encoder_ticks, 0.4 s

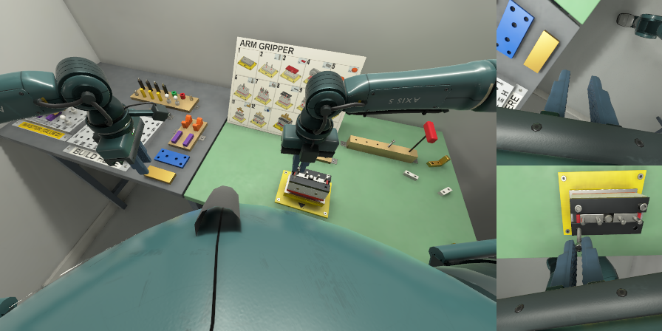R joints 91 47 -103 121 -96 79 87, 372 -167 152, 0 0 -100, -23 -97 0, 8. L joints 91 54 -98 118 -92 84 -26, 399 211 182, 0 0 -100, -100 -1 0, 24. Torso joints 497. Base. Head -6 55. Camera 101 -8 564, 57 -6 -82, -11 -99 0
3081,2588,872,3427,953,2947,3042,8,3088,2662,933,3385,996,3001,1752,24,497,0,0,2048,1978,2673

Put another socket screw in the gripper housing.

3077,2585,863,3424,945,2938,3043,0,3088,2662,933,3385,996,3000,1752,24,497,0,0,2048,1978,2672
